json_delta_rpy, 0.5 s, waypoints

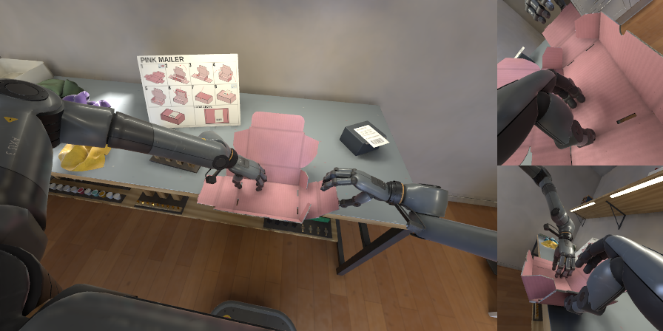R 474 -175 104, -1 70 -71, 34 67 66, 52, tips 17 12 124, 27 80 125, 6 80 124, -16 80 121. L 518 81 19, 7 -1 -100, -16 99 -2, 49, tips 17 -14 124, 26 -79 125, 6 -80 125, -16 -80 121. Base. Head 10 50. Camera 123 13 608, 63 11 -77, 17 -98 0

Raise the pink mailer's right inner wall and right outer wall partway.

{"right": {"position": {"x": 3.1, "y": 92.3, "z": 35.6}, "rotation": {"roll": 0.2, "pitch": 0.1, "yaw": 0.0}, "grip": 0.51, "thumb": {"thumb_x": 0.0, "thumb_y": 3.0, "thumb_z": 0.0}, "index": {"index_x": -0.1, "index_y": -0.4, "index_z": 0.7}, "ring": {"ring_x": -0.1, "ring_y": -0.5, "ring_z": 0.0}}, "left": {"position": {"x": -0.6, "y": 2.3, "z": -10.2}, "rotation": {"roll": 1.3, "pitch": 0.4, "yaw": 0.1}, "grip": 0.59, "thumb": {"thumb_x": 0.0, "thumb_y": 4.0, "thumb_z": 0.0}, "index": {"index_x": 1.0, "index_y": -7.1, "index_z": 0.9}, "middle": {"middle_x": 0.0, "middle_y": -0.3, "middle_z": 0.0}, "ring": {"ring_x": -0.2, "ring_y": 0.2, "ring_z": 0.1}}}
